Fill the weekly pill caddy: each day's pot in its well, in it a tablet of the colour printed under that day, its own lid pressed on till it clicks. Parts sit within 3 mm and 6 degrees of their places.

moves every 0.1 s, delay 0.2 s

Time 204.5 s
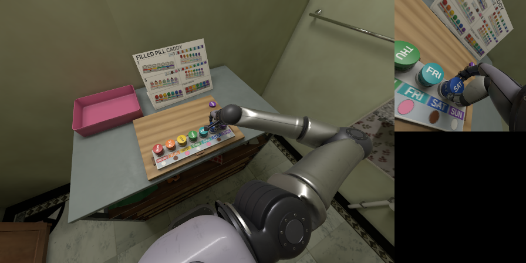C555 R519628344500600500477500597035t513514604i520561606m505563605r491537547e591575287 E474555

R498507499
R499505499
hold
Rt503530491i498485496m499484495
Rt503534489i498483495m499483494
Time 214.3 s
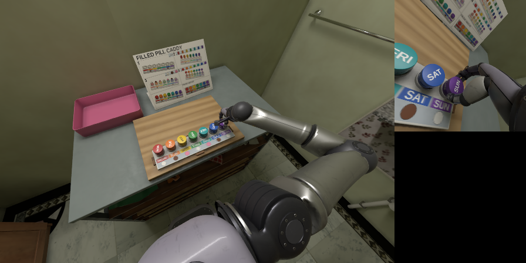C555 R531630350500600500487500599036t512514604i520562605m505562605r492536547e594580281 E474555

Rt505539485i498480494m500481493
R500510499
R500505500r500501499
R500498500
R500494500
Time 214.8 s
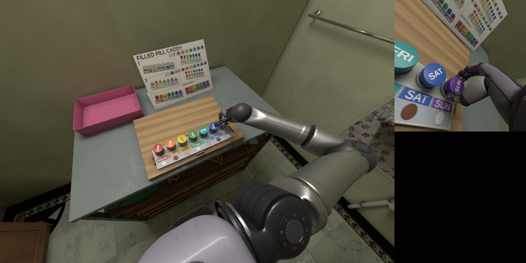C555 R531631351500600501486499599034t512515604i521562605m504562604r492536547e594580282 E474555

R499492500
R499491499
hold
hold
R499498500
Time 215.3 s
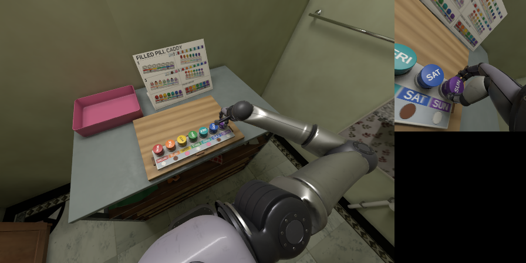C555 R531629350500600500486500599034t513515604i521562605m504562605r492537546e595580281 E474555

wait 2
R499502500
R499505500
R499507500
R499507500
R499505500
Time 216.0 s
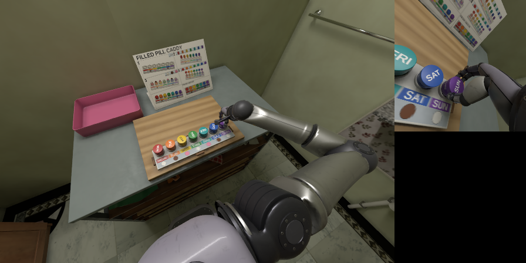C555 R531629350500600500487500599034t513515604i521562605m504562605r492537546e594580281 E474555

hold
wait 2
Rt501521495i498490498m500490497
Rt500501500i500500501m500499500
Rt500499500i500501500m500501500
R500501499t500498500i500502500m500503500
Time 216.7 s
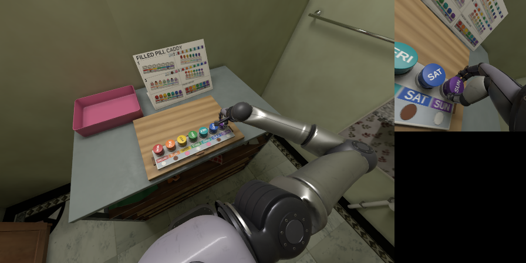C555 R531631350500600500486500599036t512514604i521562605m504562605r492537546e594580281 E474555

Rt500497500i500503500m500503500
Rt500493500i500508500m500508500r500499502
Rt500486499i500516499m501515500r500498505
Rt500483500i499519500m501519501r500498506
Rm501514500r500498505
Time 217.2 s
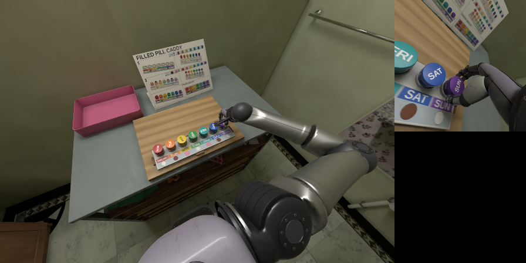C555 R531631350500600500487500599054t512505604i521572605m504572605r492535549e594580281 E474555

Rr500499504
Rt501499500
Rr500500502
R499499500
hold
R499498500
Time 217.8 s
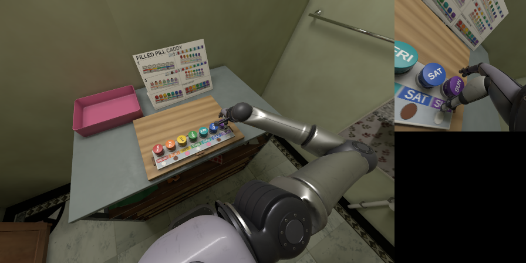C555 R531631350500600500486500599080t513493604i520586605m505586605r492534555e594580281 E474555

R499497500
R499494500
R499489499
R499479499
R499468499
R504459502
R512455506
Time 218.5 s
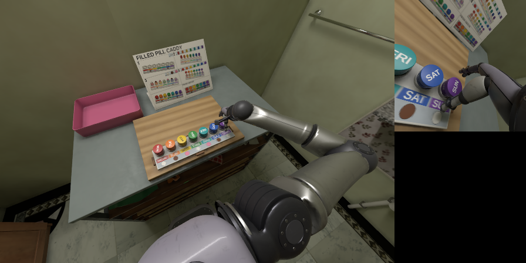C555 R531627350500600500487500599080t513493604i520586605m505586605r492534555e595580280 E474555

R516457508
R513463506
R506473503
hold
hold
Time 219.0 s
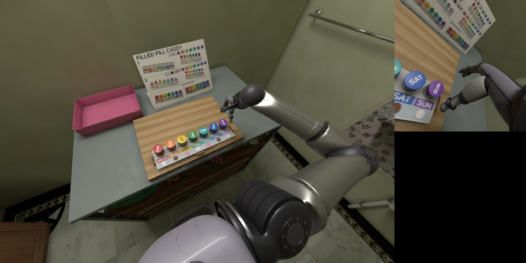C555 R536611352500600500487500599080t513493604i520586605m505586605r492534555e595580280 E474555

R499497499
hold
hold
hold
hold
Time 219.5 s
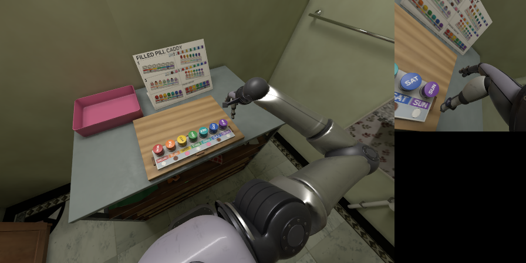C555 R536609352500600500486500599080t513493604i520586605m505586605r492534555e595580280 E474555

hold
hold
hold
hold
hold
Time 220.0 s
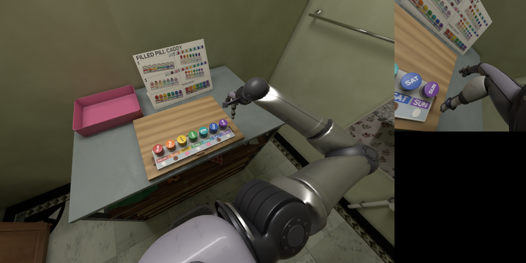C555 R536609352500600500486500599080t513493604i520586605m505586605r492534555e595580280 E474555

hold
hold
hold
hold
hold
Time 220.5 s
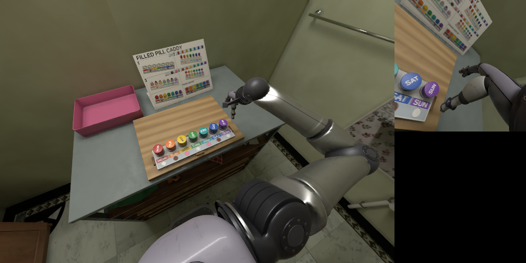C555 R536609352500600500486500599080t513493604i520586605m505586605r492534555e595580280 E474555

done
